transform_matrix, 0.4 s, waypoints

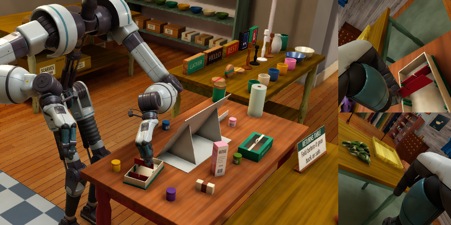R 614 -608 253, 27 -21 -94, 88 -35 33, 30, tips 21 23 153, 22 93 155, 8 54 93. L 695 -251 79, 34 1 -94, -38 92 -13, 0, tips 21 -50 153, 25 -67 155, 9 -55 78. Base. Camera 1599 -1420 1039, -52 73 -44, 80 60 6
right matrix: 0.402 0.875 0.268 0.614 0.911 -0.354 -0.212 -0.608 -0.091 0.329 -0.940 0.253; gripper: 0.030; thumb: 0.021 0.023 0.153; index: 0.022 0.093 0.155; middle: 0.008 0.054 0.093
left matrix: -0.859 -0.380 0.343 0.695 -0.400 0.916 0.013 -0.251 -0.319 -0.126 -0.939 0.079; gripper: 0.000; thumb: 0.021 -0.050 0.153; index: 0.025 -0.067 0.155; middle: 0.009 -0.055 0.078
base: 0.000 0.000 0.000

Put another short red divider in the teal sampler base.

right matrix: 0.402 0.875 0.268 0.614 0.911 -0.354 -0.213 -0.608 -0.091 0.330 -0.940 0.253; thumb: 0.021 0.022 0.153; middle: 0.009 0.054 0.093
left matrix: -0.859 -0.380 0.344 0.695 -0.401 0.916 0.011 -0.250 -0.320 -0.128 -0.939 0.069; thumb: 0.023 -0.055 0.151; index: 0.026 -0.062 0.153; middle: 0.009 -0.055 0.079
